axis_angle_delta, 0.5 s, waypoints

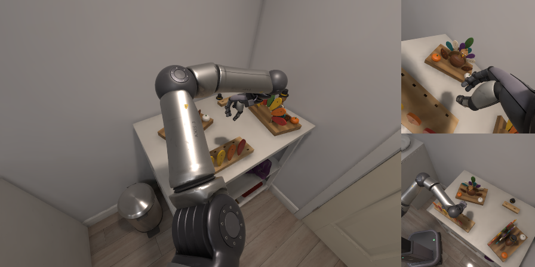R 49 -582 1067, 12 11 -99, 74 -68 1, 18, tips 12 24 104, 20 55 106, 5 55 105, -8 34 55. Base. Head -78 45. Camera 67 -82 1455, 15 -69 -71, -98 -21 0

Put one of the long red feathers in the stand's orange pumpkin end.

position: -6.6 2.8 -6.5; rotation: 0.70 -0.51 -0.50 6.3; gripper: 1.8; index: 0.0 0.0 0.0; middle: 0.0 0.0 0.0; ring: 0.0 0.0 -0.1
base: 0.0 0.0 0.0
